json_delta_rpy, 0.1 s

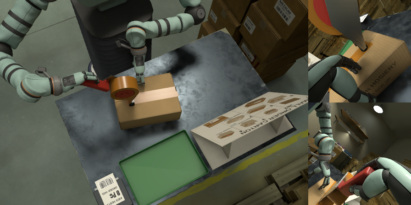R 407 -243 1122, 4 55 -83, 21 81 55, 16, tips 14 26 104, 19 54 105, 4 54 104. L 362 -43 916, 1 0 -100, -96 27 -1, 63, tips 13 -1 104, 18 -78 105, 3 -77 105. Base. Camera 912 -281 2092, -32 19 -93, 46 89 2

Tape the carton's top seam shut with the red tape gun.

{"right": {"position": {"x": -3.7, "y": -12.2, "z": -1.3}, "rotation": {"roll": 0.5, "pitch": -0.2, "yaw": -0.1}, "grip": 0.01}, "left": {"position": {"x": -0.1, "y": -0.3, "z": -0.1}, "grip": 0.82}}
